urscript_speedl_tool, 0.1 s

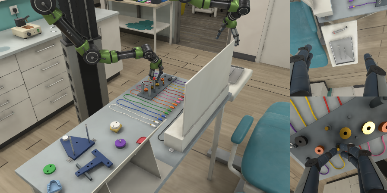R 49 871 1529, 0 100 0, -83 0 -55, 7, tips 0 -12 145, 12 12 147, -12 12 147. L 504 614 1553, -1 100 0, -63 -1 77, 126, tips 0 75 145, 12 -74 147, -12 -74 147. Base. Camera 909, -2 55 83, 100 3 0

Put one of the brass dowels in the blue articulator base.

speedl(in_tool([0.000, 0.000, 0.000, 0.00, 0.00, 0.00]), a=5) # right
rq_move(255) # right
set_thumb([0.000, 0.015, -0.001]) # right
set_index([0.000, -0.013, -0.001]) # right
set_middle([0.000, -0.015, 0.000]) # right
speedl(in_tool([0.000, 0.000, 0.000, 0.00, 0.00, 0.00]), a=5) # left
rq_move(0) # left
set_thumb([0.000, 0.000, 0.000]) # left
set_index([0.000, 0.000, 0.000]) # left
set_middle([0.000, 0.000, 0.000]) # left
set_base([0.000, 0.000, 0.00])
